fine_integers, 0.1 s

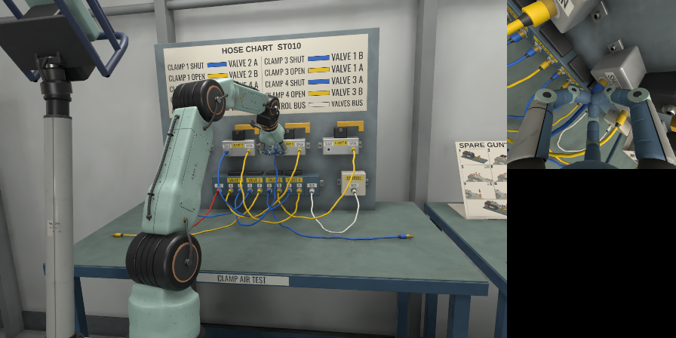R 643 -179 257, 67 -6 -74, 28 -90 33, 1, tips 0 -8 133, 7 3 128, -6 7 134. Base. Camera -699 -310 463, 97 16 -19, 15 -99 -4
64344,-17898,25720,26838,5669,10197,126,0,-843,13284,740,330,12824,-593,725,13365,0,0,0

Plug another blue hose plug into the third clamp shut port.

64411,-17970,25716,26842,5664,10196,1301,0,-1743,13284,1540,830,13225,-1493,925,13265,0,0,0
